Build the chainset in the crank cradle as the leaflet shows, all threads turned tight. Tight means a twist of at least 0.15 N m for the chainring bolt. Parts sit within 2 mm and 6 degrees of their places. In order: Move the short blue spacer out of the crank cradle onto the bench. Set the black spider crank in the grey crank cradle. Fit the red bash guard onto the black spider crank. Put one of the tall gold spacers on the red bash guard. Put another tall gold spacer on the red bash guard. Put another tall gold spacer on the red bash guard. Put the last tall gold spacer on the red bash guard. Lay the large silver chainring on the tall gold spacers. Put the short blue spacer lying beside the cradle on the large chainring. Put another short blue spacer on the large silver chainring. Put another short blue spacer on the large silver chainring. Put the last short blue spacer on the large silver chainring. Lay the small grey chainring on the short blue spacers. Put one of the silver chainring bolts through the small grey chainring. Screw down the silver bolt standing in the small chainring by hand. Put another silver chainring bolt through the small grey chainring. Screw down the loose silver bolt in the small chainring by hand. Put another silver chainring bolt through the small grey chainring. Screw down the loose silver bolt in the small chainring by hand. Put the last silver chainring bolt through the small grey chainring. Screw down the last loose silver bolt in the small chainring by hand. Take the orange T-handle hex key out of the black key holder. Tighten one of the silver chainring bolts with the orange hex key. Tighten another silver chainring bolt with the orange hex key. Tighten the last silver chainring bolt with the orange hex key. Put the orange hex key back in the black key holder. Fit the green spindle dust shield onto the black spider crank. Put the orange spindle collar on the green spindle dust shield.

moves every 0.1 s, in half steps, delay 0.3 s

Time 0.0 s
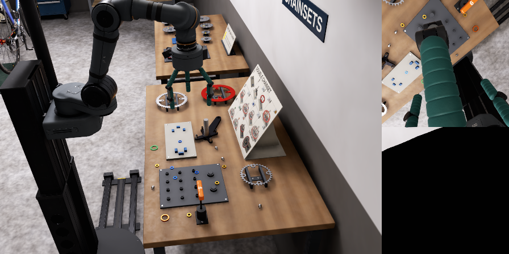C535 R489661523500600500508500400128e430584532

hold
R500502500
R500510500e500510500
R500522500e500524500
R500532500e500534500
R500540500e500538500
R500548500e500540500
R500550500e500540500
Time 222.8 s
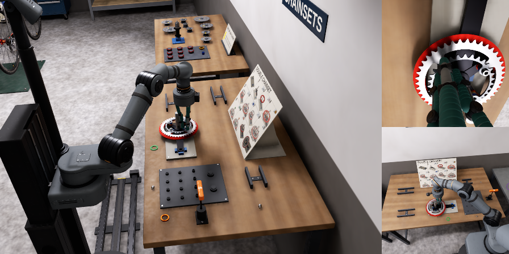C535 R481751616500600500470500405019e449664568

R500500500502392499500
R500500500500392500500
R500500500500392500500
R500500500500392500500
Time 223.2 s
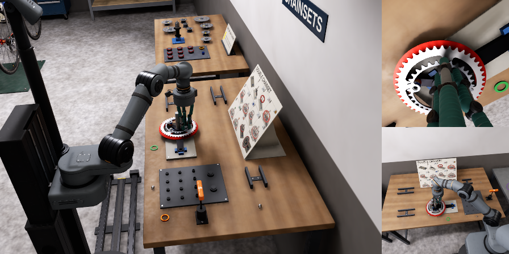C535 R481751616500600500549500413019e449664568

R500500500500392500500
R500500500499392498500
R500500500500390497500
R500500500502390499500
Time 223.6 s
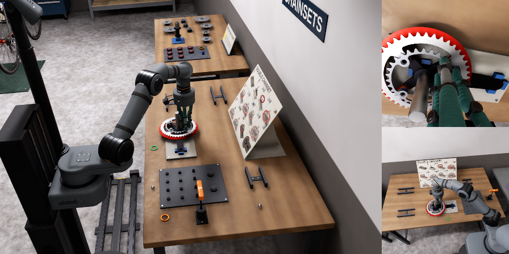C535 R481750616499600500595501467019e449663568

R500500500500392500500
R500500500500392500500
R500500500500392500500
R502500499499392498500
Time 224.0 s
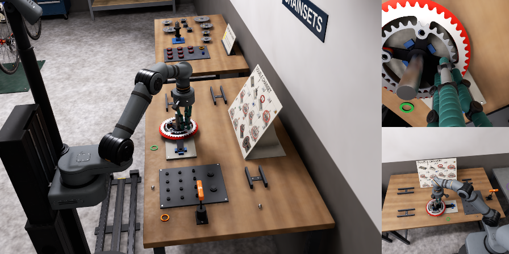C535 R481750616500600500588500548019e449662568

R500500500499392498500e500506500
R500500500500392500500
R502500499500400500500
R500502500502438499500
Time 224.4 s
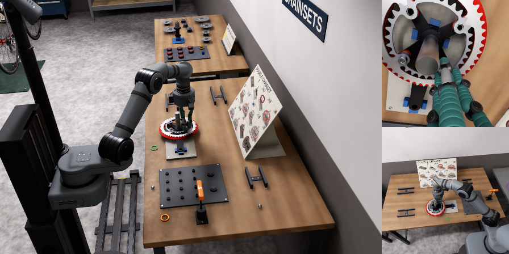C535 R481751617500600500524500597019e449663569

R498500501500478500500
R499500498500496500500
R500500500
hold
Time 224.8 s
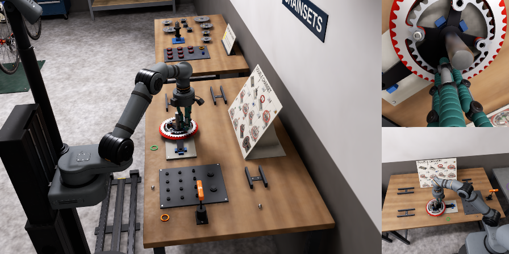C535 R481751616500600500476500597019e449662568

R500500500500500500490
R500500500
hold
hold
hold
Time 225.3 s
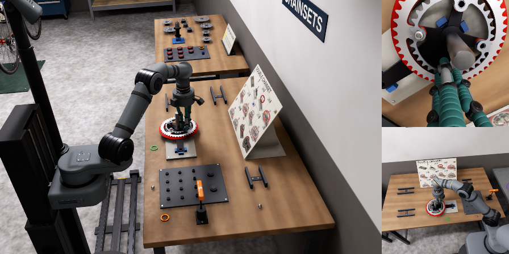C535 R481751616500600500476500597018e449662568

hold
R500500500500506500497
R500500500500526500500
R500500500500550500500
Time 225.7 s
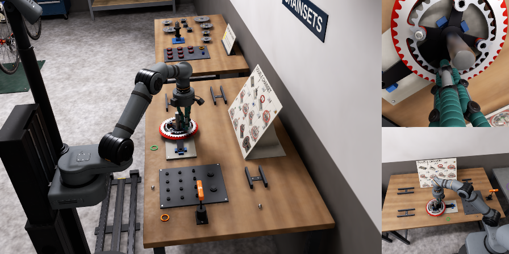C535 R481751616500600500476500597012e449662568

R500500500500578500500
R500500500500598500500
R500500500498606501500
R500500500500610503500
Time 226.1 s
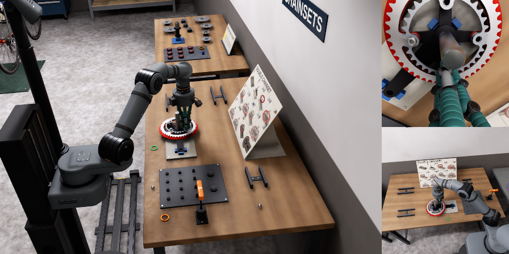C535 R481751616501600500522500598012e449662568

R500500500501610502500e502504496
R500500500500608500500
R500500500500608500500
R500500500500608500500
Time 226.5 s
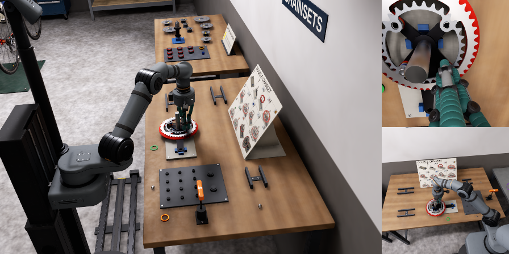C535 R481751616500600500587500550012e449663568

R500500500500608500500e502508499
R500500500500608503500
R500500500501608502500
R500500500500608500500
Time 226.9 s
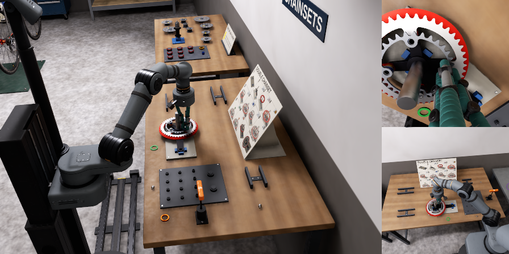C535 R481751616500600499595500470012e449663568

R500500500500608500500
R500500500500610500500
R500500500500608500500
R500500500500608500500e500510494
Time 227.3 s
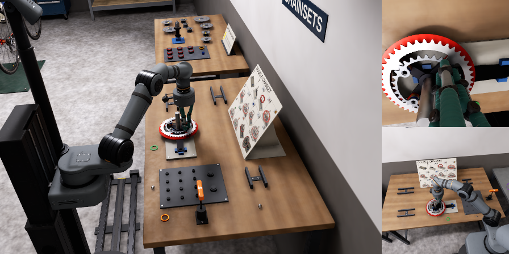C535 R481751616500600500552500414012e449664568

R500500500501608502500
R500500500501608502500
R500500500498608501500
R500500500498610501500
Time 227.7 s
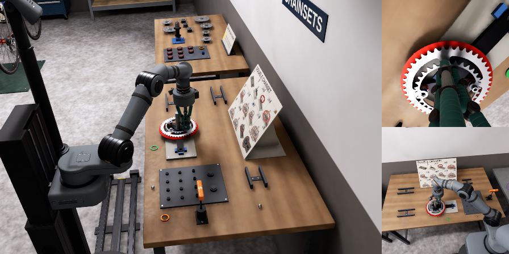C535 R481751616500600500462500407012e449665567

R500500500500610500500
R500500500500608500500
R500500500500608500500
R500500500500608500500
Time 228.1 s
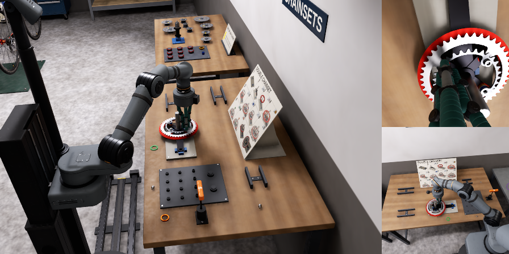C535 R481751616500600500406500465012e450665567

R500500500500608500500
R500500500498602501507e502514499
R500500500498562501500
R500500500500522500500
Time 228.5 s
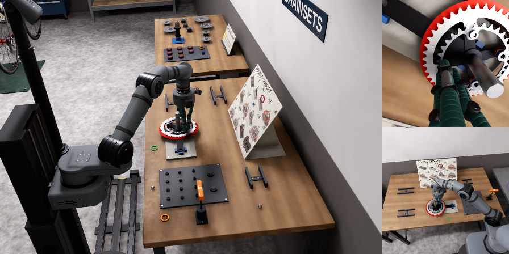C535 R481751616500600500407500536012e449666567

R498500501
R498500501500494500500
R500500500500474500500
R502500499500448500500
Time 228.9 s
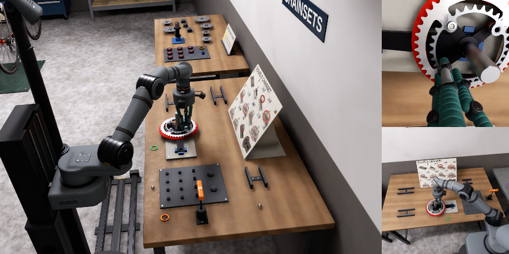C535 R481751616500600500421500561019e450667567

R500500500500422500500
R500500500500402500500
R500500500500392500500
R500500500502390499500
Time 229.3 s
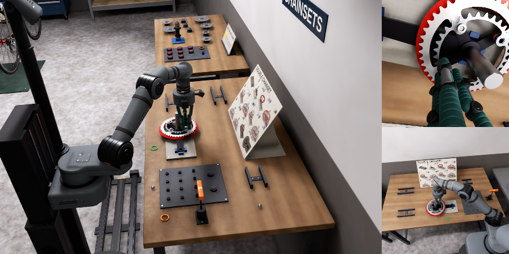C535 R481751616500600500404500528019e450667567

R500500500502392499500
R500500500500392500500
R501500502500392500500
R500500500500392500500
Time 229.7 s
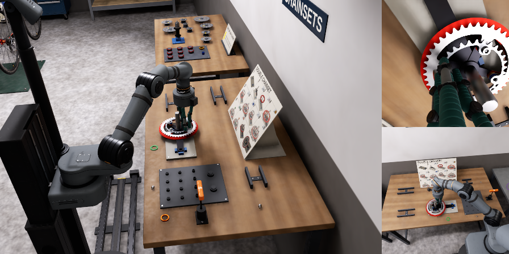C535 R481751616500600500414500448019e449665567

R499500498500392500500
R500500500500392500500
R501500502502392499500
R500500500502392499500
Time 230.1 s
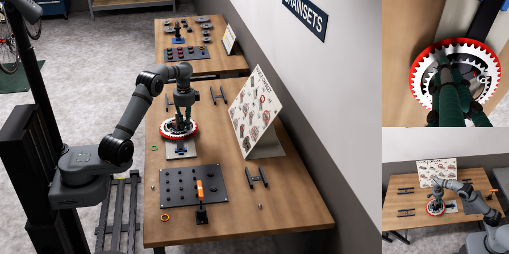C535 R481751616500600500480500402019e449664568

R499498498500390500500
R500500500500390500500e501502502
R501502502499392498500
R502500499499392498500
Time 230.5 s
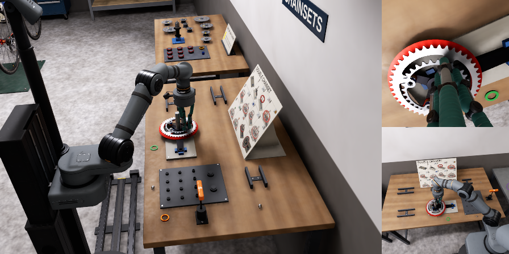C535 R480751616500600500567500426019e449663568

R500500500500392500500
R500500500500392500500
R500500500500392500500
R500500500500392500500
